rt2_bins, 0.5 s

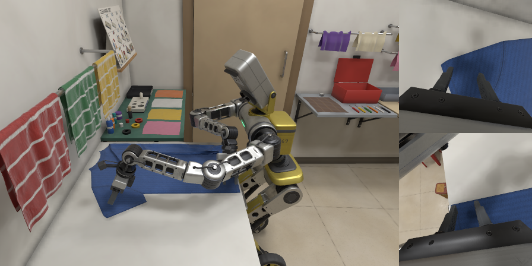R 207 259 824, 1 57 -82, 100 -2 0, 40. L 676 337 833, 44 -1 -90, -3 -100 0, 56. Base. Camera 398 1110 1526, -6 -88 -48, -100 5 2

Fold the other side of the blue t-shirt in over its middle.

0 126 138 114 128 128 128 163 130 139 111 128 128 128 124 128 128 128
